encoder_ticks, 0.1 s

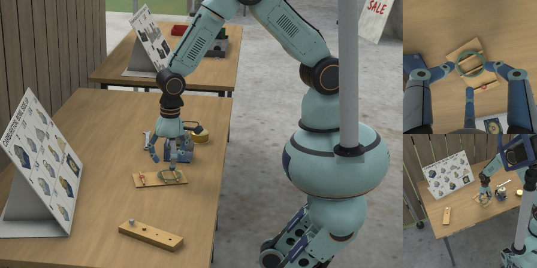R joints -20 32 109 -6 32 -24, 427 166 62, 0 -1 -100, 65 76 0, 64, tips 0 -40 147, 35 20 146, -34 19 146. Torso joints 277. Base. Camera 198 1832 852, 7 -92 -38, -99 -10 4
1816,2414,3284,1984,2414,1770,64,0,-40,147,35,20,146,-34,19,146,277,0,0,2048

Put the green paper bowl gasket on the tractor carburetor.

1816,2436,3283,1980,2394,1775,64,0,-40,146,35,20,146,-35,20,146,277,0,0,2048
